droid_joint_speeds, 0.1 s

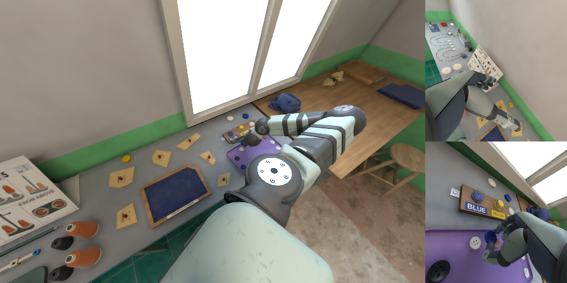R joints 78 109 67 125 42 49 -28, 255 -522 57, -1 1 -100, 48 -88 -1, 13, tips 14 21 91, 15 55 92, 5 37 57, -8 35 51. L joints 166 29 70 90 79 -29 53, 468 123 625, 48 -68 -56, -56 -73 40, 81, tips 13 10 103, 18 -89 104, 3 -89 105, -11 -90 102. Torso joints 783. Base. Head -50 54. Camera 99 -58 707, 38 -45 -81, -77 -64 0

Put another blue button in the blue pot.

[0.07, -0.23, 0.02, -0.53, -0.64, -0.58, -1.08, 0.89, 0.000, 0.000, 0.000, 0.000, 0.000, 0.000, 0.000, 0.000, 0.000, 0.000, 0.000, 0.000, 0.01, 0.02, 0.00, 0.02, 0.01, 0.00, 0.00, 0.00, 0.000, 0.000, 0.000, 0.000, 0.000, 0.000, 0.000, 0.000, 0.000, 0.000, 0.000, 0.000, 0.000, 0.000, 0.000, 0.00, 0.00, 0.00]
